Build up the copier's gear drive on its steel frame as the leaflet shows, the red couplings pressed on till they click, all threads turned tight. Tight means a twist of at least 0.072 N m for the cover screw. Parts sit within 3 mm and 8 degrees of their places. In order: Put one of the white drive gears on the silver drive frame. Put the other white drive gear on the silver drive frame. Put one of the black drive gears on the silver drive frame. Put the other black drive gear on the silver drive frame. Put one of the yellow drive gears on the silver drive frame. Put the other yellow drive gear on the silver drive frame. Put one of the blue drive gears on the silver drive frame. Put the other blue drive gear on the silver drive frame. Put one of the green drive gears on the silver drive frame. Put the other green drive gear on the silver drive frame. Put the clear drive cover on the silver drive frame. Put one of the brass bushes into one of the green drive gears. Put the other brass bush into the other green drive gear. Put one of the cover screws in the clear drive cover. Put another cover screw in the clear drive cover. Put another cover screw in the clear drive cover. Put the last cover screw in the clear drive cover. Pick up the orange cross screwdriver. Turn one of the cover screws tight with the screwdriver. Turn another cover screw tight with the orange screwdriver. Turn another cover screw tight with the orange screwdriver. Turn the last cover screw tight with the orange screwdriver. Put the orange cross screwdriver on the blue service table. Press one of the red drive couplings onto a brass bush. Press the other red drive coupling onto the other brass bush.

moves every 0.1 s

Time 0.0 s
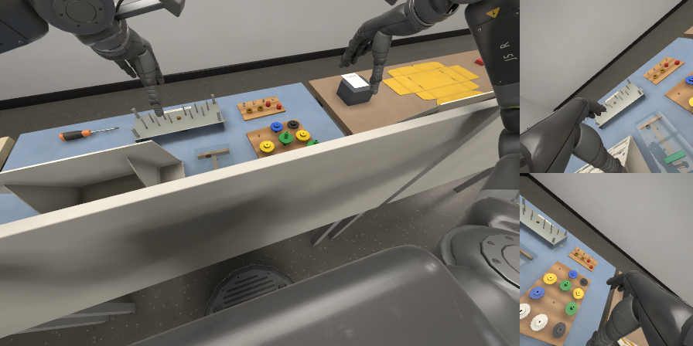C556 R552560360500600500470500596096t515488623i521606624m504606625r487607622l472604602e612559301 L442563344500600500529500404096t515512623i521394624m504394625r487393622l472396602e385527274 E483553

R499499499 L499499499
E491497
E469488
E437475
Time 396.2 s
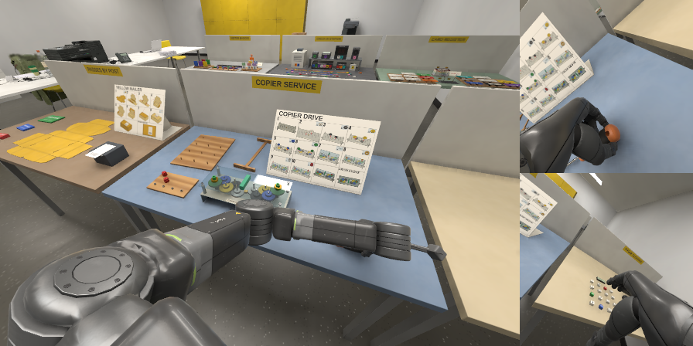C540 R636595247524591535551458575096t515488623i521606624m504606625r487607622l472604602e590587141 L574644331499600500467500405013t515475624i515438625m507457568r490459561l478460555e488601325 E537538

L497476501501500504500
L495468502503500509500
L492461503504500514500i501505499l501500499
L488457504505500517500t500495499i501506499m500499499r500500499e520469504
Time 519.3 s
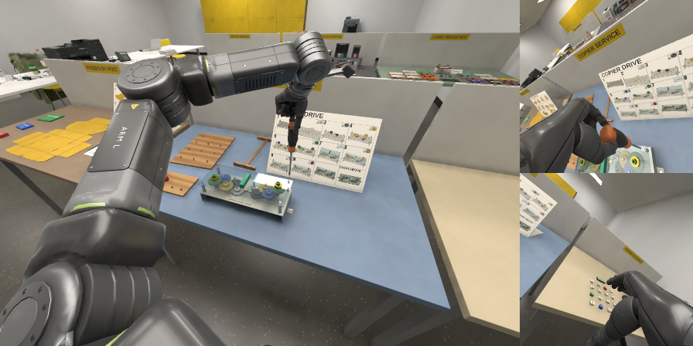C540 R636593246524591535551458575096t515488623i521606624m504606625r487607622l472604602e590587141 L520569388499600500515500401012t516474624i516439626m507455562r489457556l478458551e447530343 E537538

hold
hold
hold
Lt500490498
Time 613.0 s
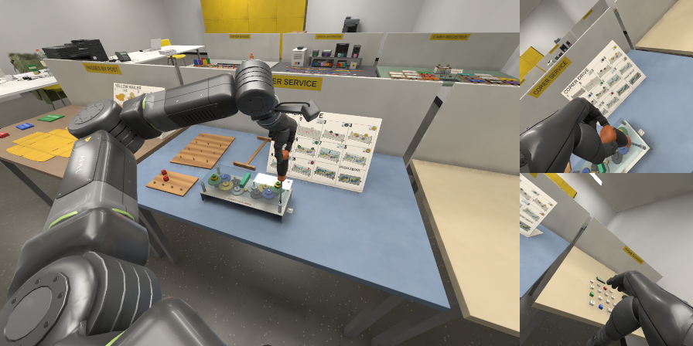C540 R636593246524591535551458575096t515488623i521606624m504606625r487607622l472604602e590586141 L509576360499600500437499422012t516474624i516439625m507455562r489457556l478458551e417546340 E537538

L502501501500556499500
L503501501499555499500e495508499
L503501500499554499500
L502501499500554499500
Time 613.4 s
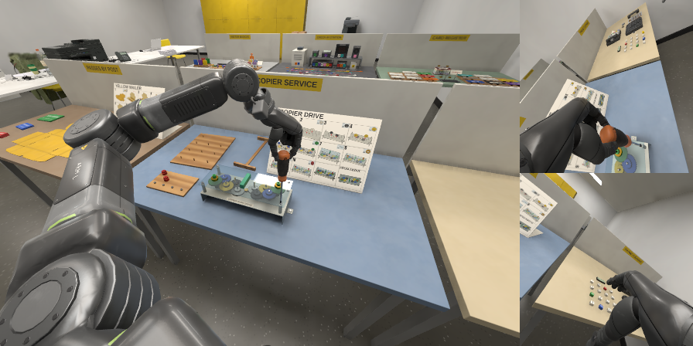C540 R636593247524591535551457575096t515488623i521606624m504606625r487607622l472604602e591587141 L510577360499600500401499488012t516474624i516439625m507455562r489457556l478458551e415550339 E537538

L501500499500546499500t500489497
L501498500
L501497501499504500500
L500497500499490500500e495495498
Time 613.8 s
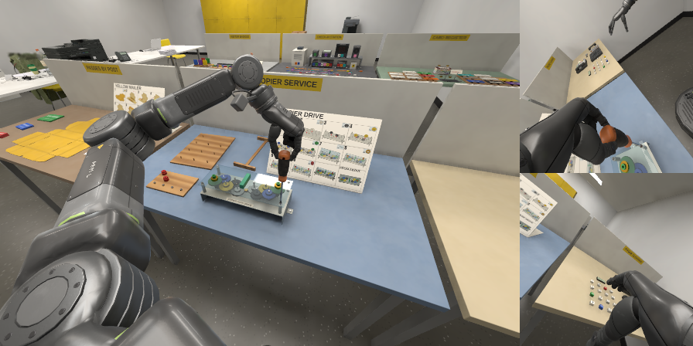C540 R636594246524591535551458575096t515488623i521606624m504606625r487607622l472604602e590587141 L511577359500600500404500526012t515474624i516439625m507455562r489457556l478458551e420551342 E537538

L499498500500481500500
L498499501500471500500
L498499502500463500500
L498500502500455500500
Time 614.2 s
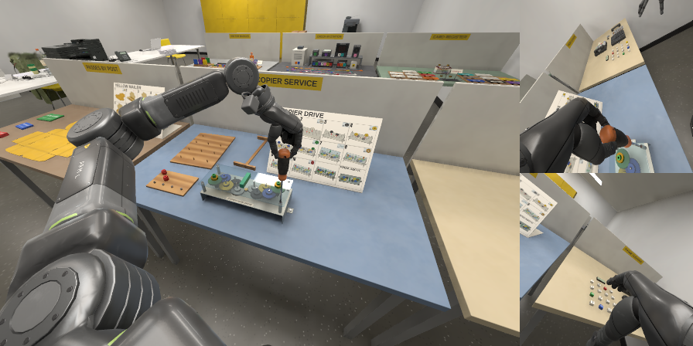C540 R636593246524591535551458575096t515488623i521606624m504606625r487607622l472604602e591586141 L510576360500600500401500489012t515474624i516439625m507455562r489457556l478458551e415549339 E537538

L498501501500449500500
L498500500500446500500e505490501
L498501500500445500500
L499501501500443500500e528483510
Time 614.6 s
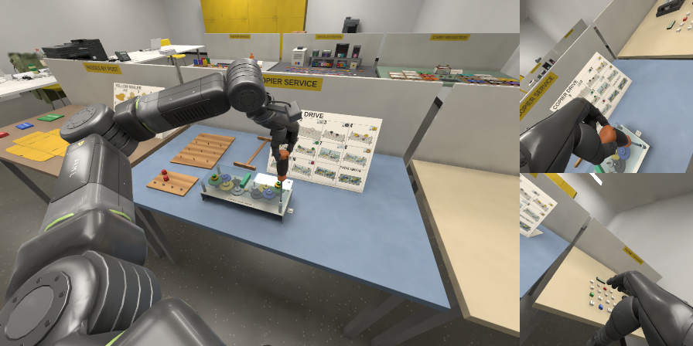C540 R636593246524591535551458575096t515488623i521606624m504606625r487607622l472604602e591586141 L509576360500600500433500426012t515474624i516439625m507455562r489457556l478458551e416546339 E537538

L499502501499441501500
L499502501500468501500
L501502501500515501500
L500501501499547501500
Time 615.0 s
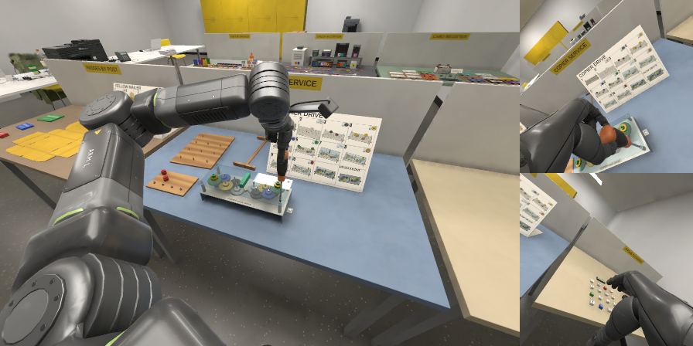C540 R635593246524591535551458575096t515488623i521606624m504606625r487607622l472604602e590586141 L509576360500600500466500406012t515474624i516439625m507455562r489457556l478458551e422543342 E537538

L499501501499557500500e468515488
L500501501500557499500
L503501500500555499500
L504501500499553500500
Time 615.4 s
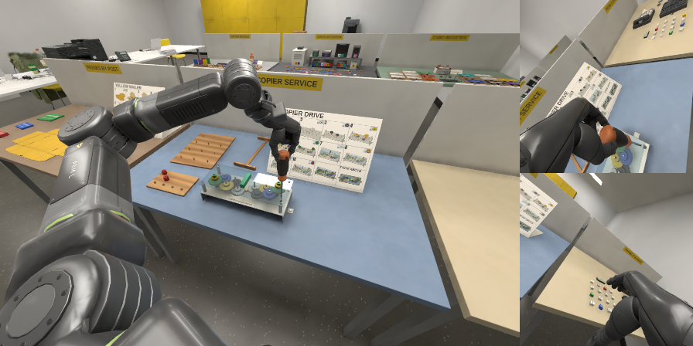C540 R636593246524591535551457575096t515488623i521606624m504606625r487607622l472604602e591586141 L510576360499600501410500457012t515474624i516439625m507455562r489457556l478458551e414548338 E537538

L503501500499553500500
L502501499499554499500
L501500499499541499500
L501498500
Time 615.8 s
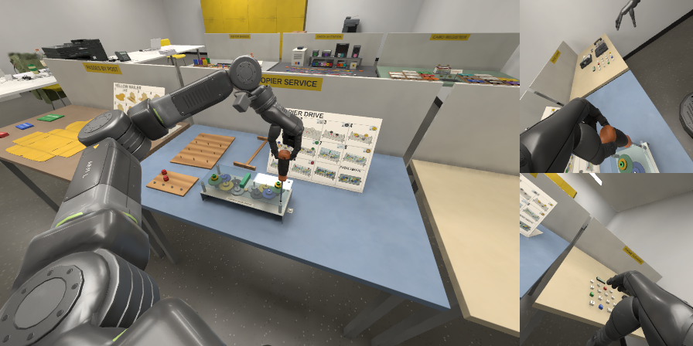C540 R636593246524591535551458575096t515488623i521606624m504606625r487607622l472604602e590586141 L511576359500600500403500524012t515474624i516439625m507455562r489457556l478458551e420551341 E537538

L500497501500499500500
L500497500500488499500
L499498500500478500500
L498499501500469500500
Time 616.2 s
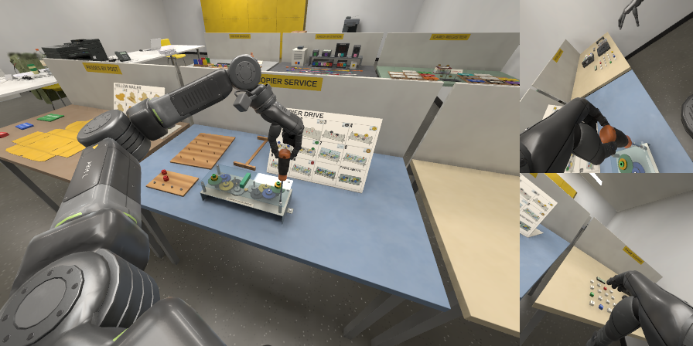C540 R636593246524591535551458575096t515488623i521606624m504606625r487607622l472604602e591586141 L511576359500600500401500512012t515474624i516439625m507455562r489457556l478458551e418551341 E537538

L498500502500460500500t502490498
L498500502500453500500
L498501501500448500500
L498500501500446500500
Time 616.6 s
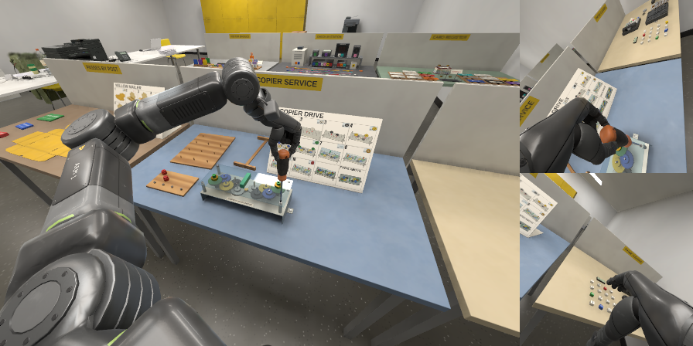C540 R636593246524591535551458575096t515488623i521606624m504606625r487607622l472604602e591586141 L510576360500600500413500451012t516474624i516439625m507455562r489457556l478458551e414549339 E537538

L499501501500445500500e519489508
L499502501499442500500
L498502500499445500500
L500502500500482501500e512492504
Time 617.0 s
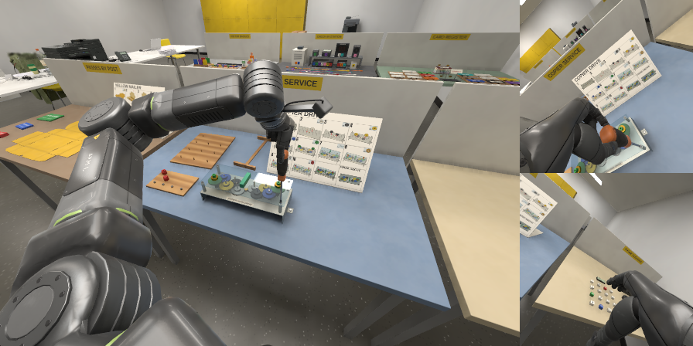C540 R636593246524591535551458575096t515488623i521606624m504606625r487607622l472604602e591586141 L509576360501600500472500404012t516474624i516439625m507455562r489457556l478458551e424545342 E537538

L501502501500527501500
L500501501499552501500
L499501501499556500500
L501501501500555500500
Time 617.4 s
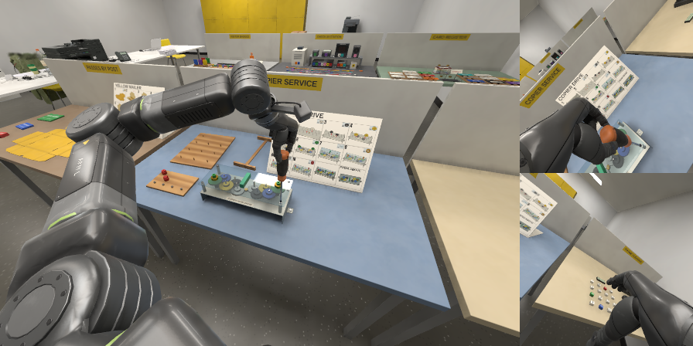C540 R636593246524591535551458575096t515488623i521606624m504606625r487607622l472604602e591586141 L510576360499600500428499430012t516474624i516439625m507455562r489457556l478458551e416548339 E537538

L503501501500555499500
L504501500499555499500
L503501500499555499500e513504507
L502501499499553499500
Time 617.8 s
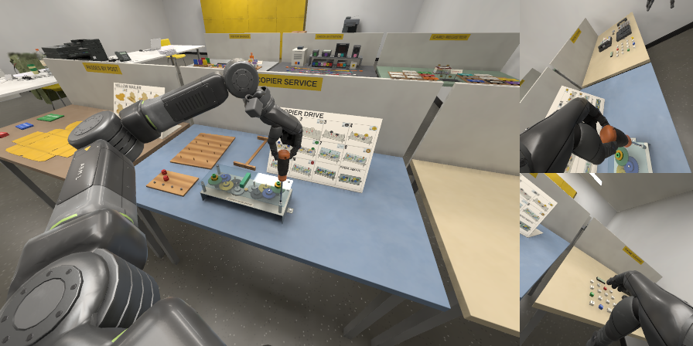C540 R636593246524591535551458575096t515488623i521606624m504606625r487607622l472604602e591586141 L510577360499600500400499499012t516474624i516439625m507455562r489457556l478458551e416551340 E537538

L501501499499535499500
L501501500499515499500
hold
hold
